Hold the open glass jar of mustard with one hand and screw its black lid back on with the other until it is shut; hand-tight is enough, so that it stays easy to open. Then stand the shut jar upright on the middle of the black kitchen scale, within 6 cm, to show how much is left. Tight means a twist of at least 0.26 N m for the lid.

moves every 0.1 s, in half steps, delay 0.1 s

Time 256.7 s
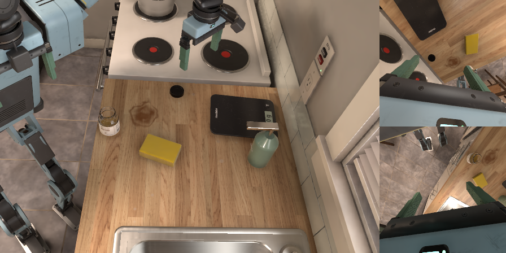C552 R431639371499600500568501574110e391610311 L523655426500600499432499427110e479609489

hold
R504510503504504500500e496500495 L498506505
R509524505512512503497e490500487 L493518514500502500494
R515544508520520506500e494516478 L489532525
R522562514530528508500 L486544535500504500495
R526578519538536511500 L482556546500504500500
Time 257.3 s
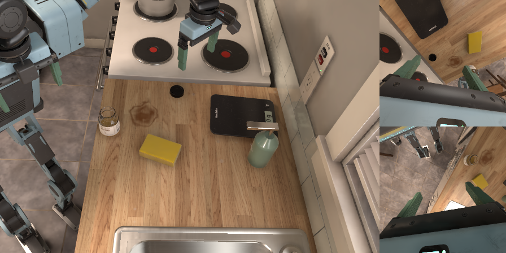C552 R434648373496599515577494563107e390614307 L521661432500600499431499428099e479616496

R532582521544538510495 L480562551500506500495
R528572518540534510500 L482560546
R521556512532526507500 L486548535502504499500e498582534
R518544509527520505500 L487538528502504499500e487536524
R516542510527520505500 L486536526503504501495e473486522
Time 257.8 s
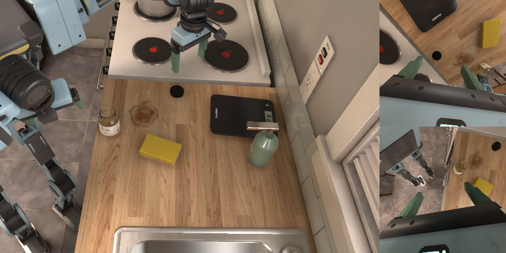C552 R440666378497588547593484534102e391634297 L517675443500600499428500431094e477637508

R521554512532524507500 L486548531501504502500e459462526
R529570515544530508495 L485568538501506502494
R533580520551534509500 L486582535500506500500
R533580520551534509500e470614479 L489586529500506500497
R533578522553532509500 L492580521
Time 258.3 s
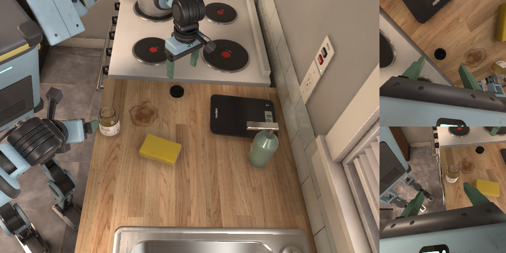C552 R449686383510559580599486497097e386660290 L513696452500600500424500435080e468629513

R530578526552530507496 L493572512500504500500
R526574528549528506500 L496556506502504499500
R521568530546526505500 L499540503
R516554525539520504500 L500522500500502500500
R511538519528514503500 L500508500500502500497
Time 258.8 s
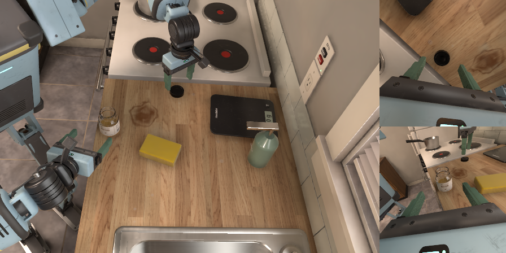C552 R454702390527525593596498473093e376692295 L512707453500600500423500437080e469630513

R505520511516508501500 L500502500500500500500
R502508504
hold
hold
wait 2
R504502518500498500497 L500508500
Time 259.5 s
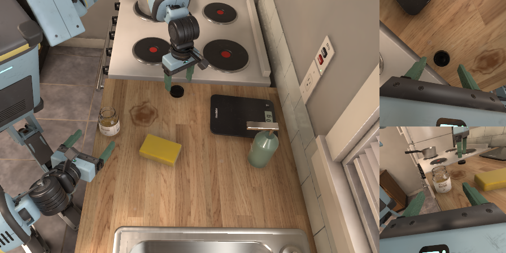C552 R455705392530519593595500469093e374698298 L512707453500600500423500437077e469630513

R509504538500498500493 L498518501500500500494
R515508557 L499528503
R521510568499502498496 L500532504498500501497
R519512573 L499532503
R517510569498500501500e544494537 L499528503500500500500
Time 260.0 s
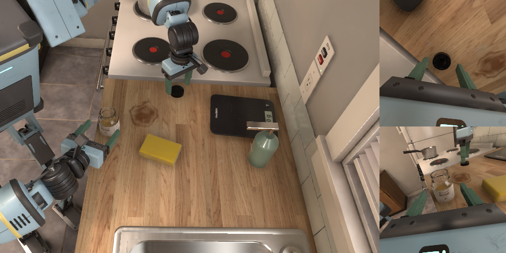C552 R459707409530519594595500470082e383699306 L512715454500600500423500437068e470632512

R514508553e536492530 L498522501
R511504537e524496522 L498518501
R508504521e513500514 L500514500
R502502510500500500460e506500508 L500508500500500500460
R502502504500500500460e502500504 L500504500500500500460
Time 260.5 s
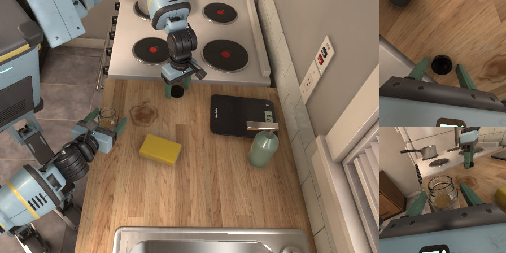C552 R462708416529520594595500470081e389698311 L512719454500600500423500437061e471633512

R501500502500500500460e501500502 L500502500500500500460
R501502502500500500460 L500502500500500500460
R498500501500500500490 L500502500500500500490
R498500501500500500490 L500502500500500500490
R500500500500500500490 L500502500500500500490
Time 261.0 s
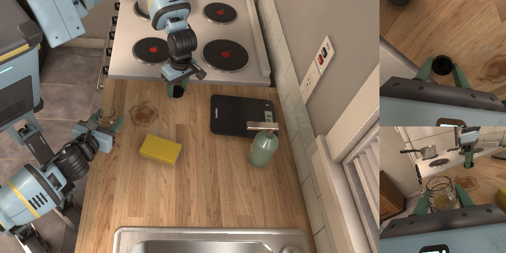C552 R461708416529519594595500470059e389698312 L512719454500600500423500437050e471633512

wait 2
R508486494 L500484500
R518472487 L500460500502498499500
R530474475 L500432500502494499500
R542490463 L497414499500486500500
R547502458 L493404490500476500500
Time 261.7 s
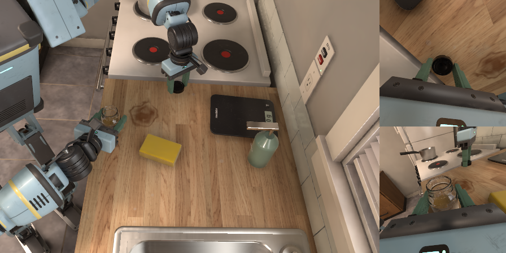C552 R466704412529520594595500470059e391696312 L512709454500600500425501434050e468628513

R542508463 L486406480501468502500e490488502
R527516477 L473420462500464500500e504502498
R511520490 L460434443500464500500e518510492
R502514499 L447456430500464500500
L445478424500466500500
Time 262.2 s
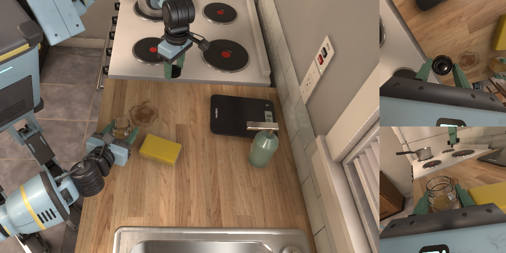C552 R474708406529519594595500470059e391698315 L505687444501600501448501415050e470629511

L453492433498470501500
R500500500 L465498448498476501500e544538471
R500500500 L469500457498480501500e521482475
L465500454498478501500e506426466
L455498437497474499500e507402444
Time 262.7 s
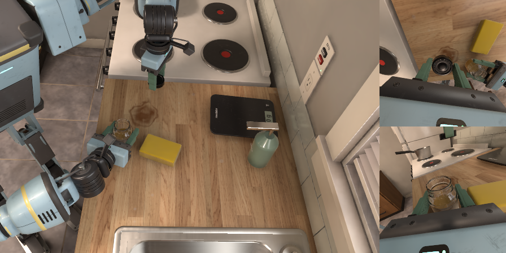C552 R474708406530519594595500470059e391698315 L493685429500600501470501405050e479628503

L447500423497468499500e513404423
L442500419498466501500
L442500419498466501500
L443508421498466501500
L450516431498468501500
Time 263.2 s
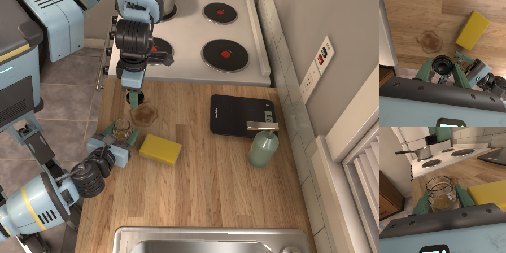C552 R474708406530519594595500470059e392698315 L479685408500600501500501400050e481603478

L468528455498476501500
L488534479498484501500e515502466
L497522495e515514491
L500506500497498499500e505506502
hold
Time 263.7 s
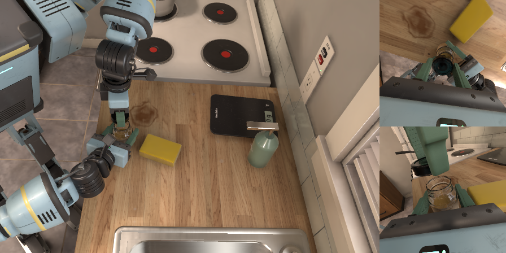C552 R474708406530519594595500470059e391698315 L473692400499600501516501401050e483601468

hold
L506508495
L510516489e516516486
L507522490e519522489
L503520496e515520495
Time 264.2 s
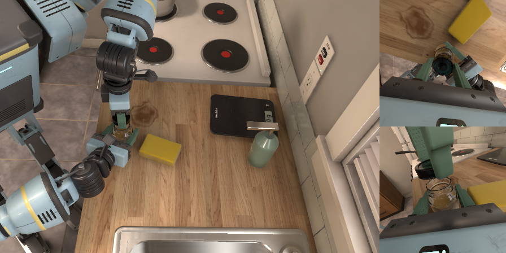C552 R474708406530519594595500470059e392699315 L474694399500600500516500401050e486604466

L500516500e510512498
L500514500
L500512500
L500508500
hold
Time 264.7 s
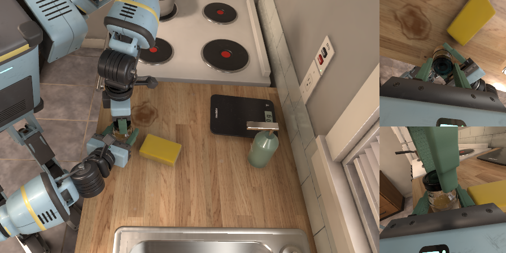C552 R474708406530519594595500470059e391699315 L474698398500600500516500401050e487605465

hold
L500500500
L498498501
hold
L497498499
L499502498
L500506500
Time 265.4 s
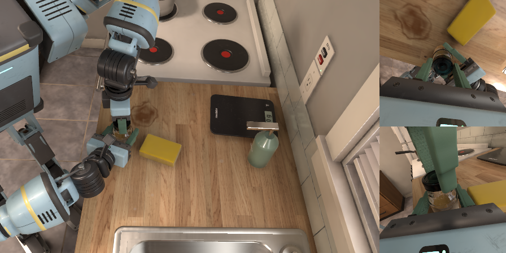C552 R474708406530519594595500470059e392699315 L474697398500600500516500401050e487605465

hold
hold
hold
L500506500
L500512500500502500500
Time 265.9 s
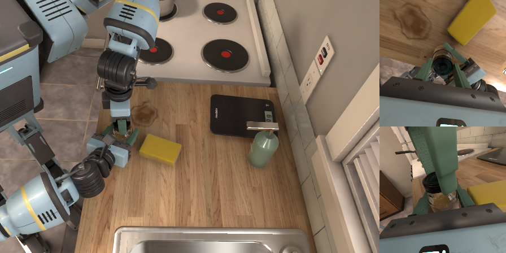C552 R474708406530519594595500470059e392699315 L474699399500600500516500401050e488605464

L500510500500514500500
L499504498500534500500
L500504500500560500500
L500504500500584500500
L500504500501600502500
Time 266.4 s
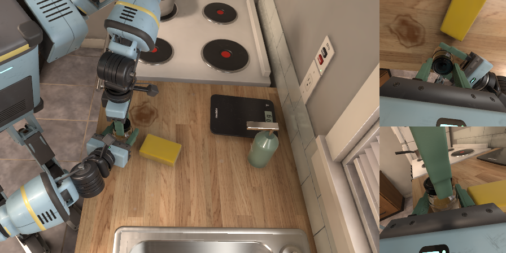C552 R474708406530520593595500470059e392698315 L474699398500600500475500403050e489608465

L500504500500608500500
L500504500500610500500e513524509
L501504502502610499500
L501502502502612499500
L501502502502612499500e510520507
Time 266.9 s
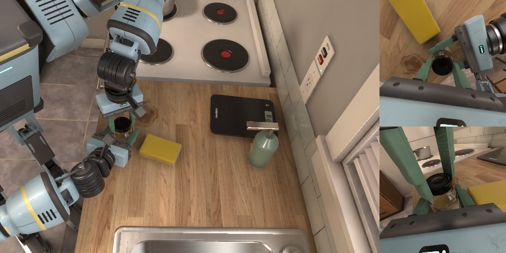C552 R474708406530520593595500470059e392698315 L473700398500600500405499469050e492613467

L503502501502612499500
L503502501502612499500
L503502501501612497500
L503502501501612497500e510520507
L504502500501610497500
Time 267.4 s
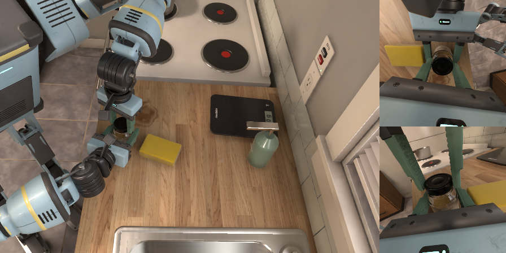C552 R474708406530519593595500470059e392698315 L473700398499600500425500566050e494618468

L504500500499612498500
L504500500499612498500
L504500500501612497500
L504500500501612497500e506514504
L504500500499610498500
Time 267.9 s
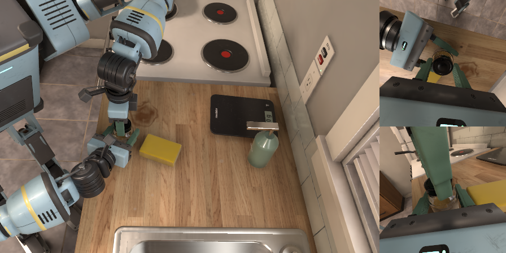C552 R474708405530519593595500469059e392698315 L473700399499600500517500598050e495621469

L504500500499604498500
L504500498499598498500
L504500498499586498500e503510501
L504498498499572498500
L504498498499556498500
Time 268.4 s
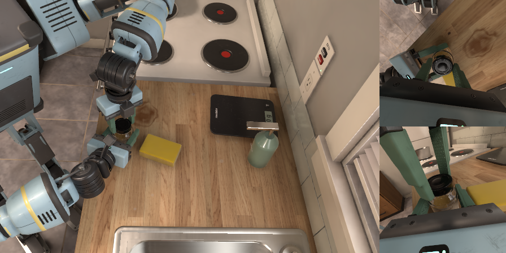C552 R474708405530519593595500469059e392699315 L473700399499600501584501554050e496624469

L504498498499544498500
L504500498499534498500
L504500498499526498500
L504498498499516498500
hold
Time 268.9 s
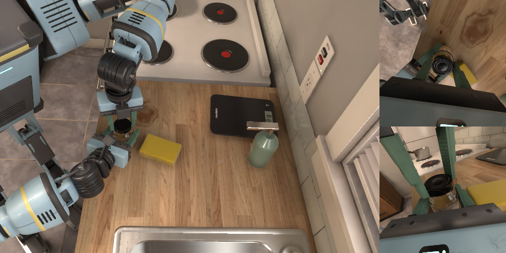C552 R475708405531519593595500468059e391699314 L473700399499600501596501530050e496624470

hold
R495500503500496500521
R494500501
R496500497
R499500494 L499496498
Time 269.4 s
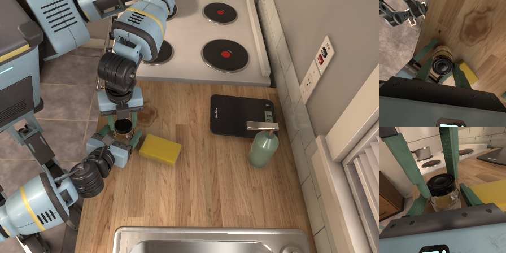C552 R474708405530519593595500470080e391699314 L474700399500600500596500528050e496624470

R493498481 L499480498
R488492464 L503460501
R484484446 L513440505500498500500e489492525
R480478434 L529428511500494500500e487496535
R479474431 L559442519501484502500e488508541
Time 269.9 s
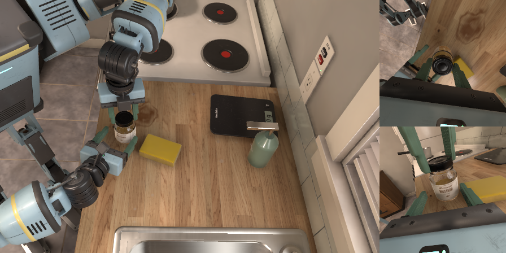C552 R470705394530519593595500470080e386697307 L477688400500600500595500530050e494622474

R478470435 L584464525500474500500
R484476448 L596486530500468500500
R489478463 L600494530500464500500
R493490481 L600500530502464499500
L602500530501466497500
